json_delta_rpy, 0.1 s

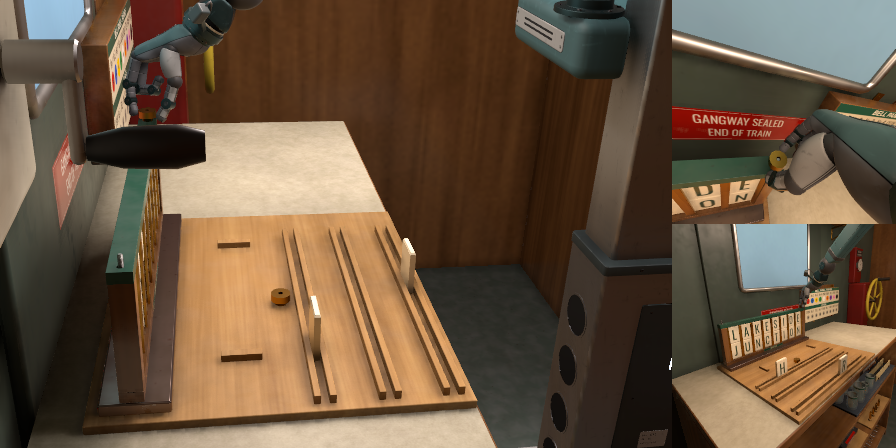R 135 760 207, -30 21 -93, 55 83 1, 20, tips 14 22 124, 15 72 125, 6 44 72. Base. Camera -1088 667 597, 89 -15 -43, -15 -99 3

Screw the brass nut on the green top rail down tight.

{"arm": {"rotation": {"roll": -2.3, "pitch": -6.7, "yaw": 9.4}}}
